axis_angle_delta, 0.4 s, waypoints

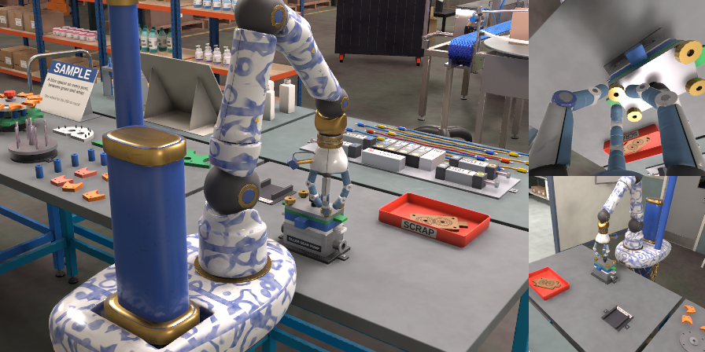R 376 -22 143, 0 0 -100, 89 45 0, 28, tips 0 -22 146, 19 11 146, -19 11 146. Base. Camera -877 -813 784, 73 58 -36, 62 -79 1

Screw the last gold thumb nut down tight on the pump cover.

position: 0.0 0.0 -0.3; rotation: 0.00 0.00 1.00 56.3; gripper: 3.0; thumb: 0.0 0.0 0.0; index: 0.0 0.0 0.0; middle: 0.0 0.0 0.0
base: 0.0 0.0 0.0
